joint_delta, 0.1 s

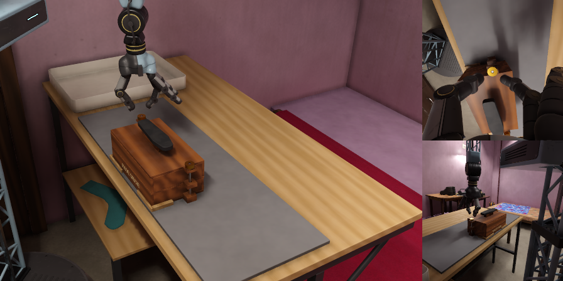R joints -45 52 1 128 35 -1 -18, 392 336 185, 2 1 -100, 89 46 2, 34, tips 0 -31 175, 30 120 161, 0 26 177, -30 119 162. Torso joints 790. Camera 889 -1025 891, -16 85 -51, 98 20 2

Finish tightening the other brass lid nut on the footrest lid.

R450441445515521566493503t500499500i500505495m500502501r500503497
